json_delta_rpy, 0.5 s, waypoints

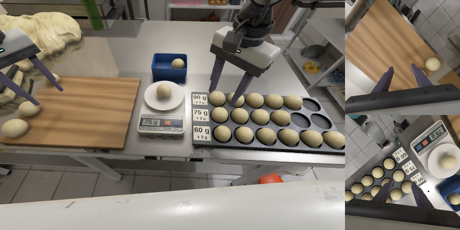R 418 -176 103, 0 -1 -100, 79 61 -1, 64. L 468 367 93, 1 0 -100, -73 68 -1, 64. Base. Head -4 56. Camera 141 -5 418, 56 -4 -83, -7 -100 0

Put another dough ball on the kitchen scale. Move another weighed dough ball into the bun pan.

{"right": {"position": {"x": 51.9, "y": 131.0, "z": 7.4}, "rotation": {"roll": 0.4, "pitch": -0.3, "yaw": 0.0}}, "left": {"position": {"x": -5.3, "y": 94.4, "z": -10.2}, "rotation": {"roll": 0.5, "pitch": 0.4, "yaw": -1.5}}, "head": {"pan": 0.0, "tilt": -0.1}}
